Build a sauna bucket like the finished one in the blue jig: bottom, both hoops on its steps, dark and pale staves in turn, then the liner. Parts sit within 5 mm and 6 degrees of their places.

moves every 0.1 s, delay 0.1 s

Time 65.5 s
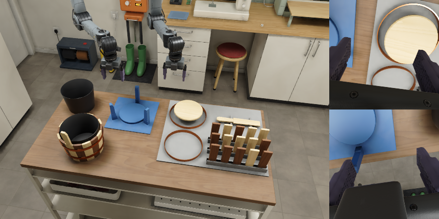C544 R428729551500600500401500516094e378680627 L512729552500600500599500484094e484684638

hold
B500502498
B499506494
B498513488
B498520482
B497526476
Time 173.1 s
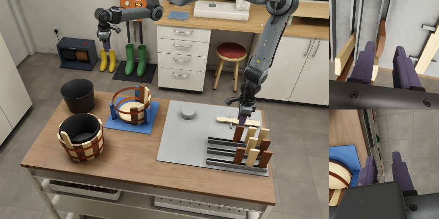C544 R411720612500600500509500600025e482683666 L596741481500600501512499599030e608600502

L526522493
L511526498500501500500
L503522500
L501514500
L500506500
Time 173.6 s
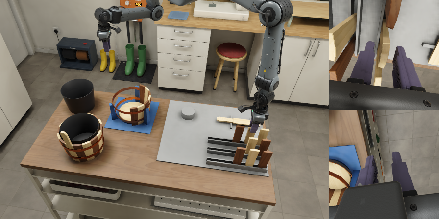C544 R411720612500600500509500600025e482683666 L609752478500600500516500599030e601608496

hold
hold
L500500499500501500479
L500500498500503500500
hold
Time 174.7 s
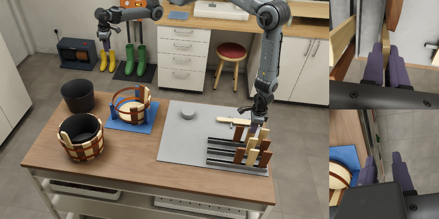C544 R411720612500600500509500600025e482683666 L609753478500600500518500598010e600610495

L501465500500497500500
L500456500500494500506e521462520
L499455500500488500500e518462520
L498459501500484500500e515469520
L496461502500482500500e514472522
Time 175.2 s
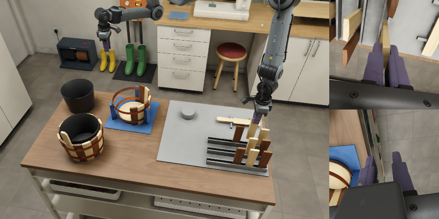C544 R411720612500600500509500600025e482682666 L609734478500600500508500600010e609593504

L495461501500481500500e513473523
L492462502501481500500
L487465503501481501500
L478476506500481501500
L469488508500482500500
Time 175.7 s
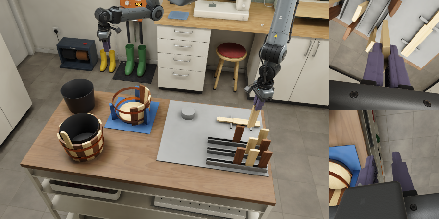C544 R411720612500600500509500600025e482683666 L605713479500600500473500596010e616578516

L462497509500482500500
L460500509500481500500e501510497
L462501510500481500500
L461501510500482500500
L461501509500482500500
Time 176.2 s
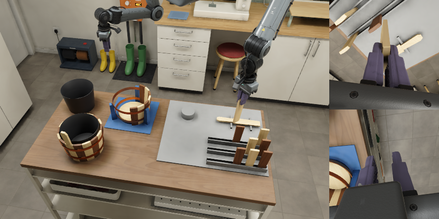C544 R411720612500600500509500600025e482683666 L585710484500600500441500580010e616580516

L461501509500481501500
L461501510501481501500
L462501510501482500500
L461500509500482500500
L461500509500481500500
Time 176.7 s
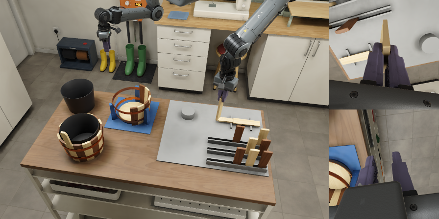C544 R411720612500600500509500600025e481683666 L564710489500600500417500555010e613588509

L462501510500481500500
L461501510500481500500
L461501509500481500500
L461500509500481500500
L462500510500481500500
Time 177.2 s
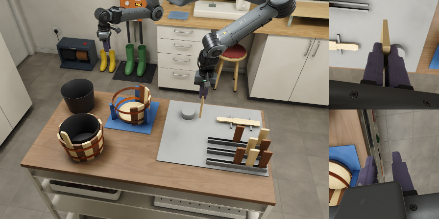C544 R411720612500600500509500600025e481683666 L542711494500600500402500522010e603599497

L462501510500481500500
L461501509500482500500
L461501509500482500500
L462501509500481500500e463518484
L462501510500481500500e461517486
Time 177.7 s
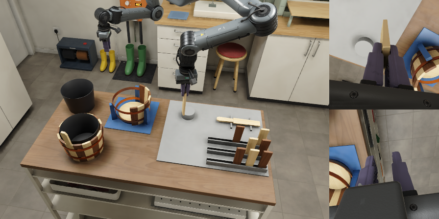C544 R411720612500600500509500600025e481683666 L521711499500600500401500487010e587612487

L461500509500481500500e460516488
L461500510500481500500e459515490
L461500510500481500500e457509491
L461501510500481500500e456504492
L462501509500481500500e454499494
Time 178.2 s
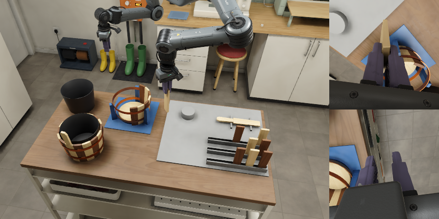C544 R411720612500600500509500600025e481683666 L499711504500600500412500453010e564619480

L462500510501481500500e454492495
L461499509500482500500e454489497
L461500509500482500500e456490500
L462500510500481500500e458492503
L462500510500481501500e458491506
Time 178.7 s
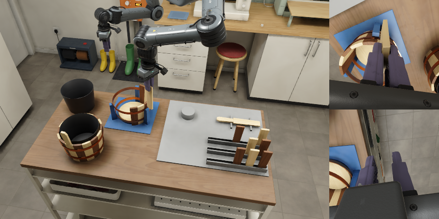C544 R411720612500600500509500600025e481683666 L478711509500600500434500425010e538616478

L461500510500482500500e460493508
L461499509500482500500e462499511
L461499509500481500500e465503513
L463500509500482501500
L469500508500485501500
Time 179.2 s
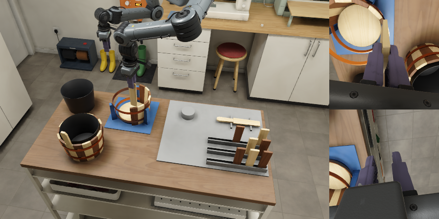C544 R411720612500600500509500600025e481683666 L456711513500600500465500406010e516614483

L477500506500488500500
L487500504
L496500502500498500500
hold
hold
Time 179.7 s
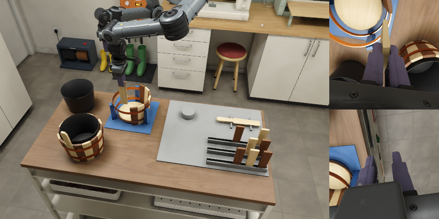C544 R411720612500600500509500600025e481683666 L446711516500600500482500402010e507616488

L498516493505501499500
L498532488509501498500
L501540492507500499500
L502542498
L503543501e495521510
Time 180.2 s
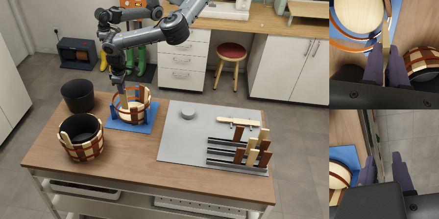C544 R411720612500600500509500600025e482683666 L445723513502600509482509402010e508622489

L503540501e495518510
L503533500
L503526499
L501520498
L500516499
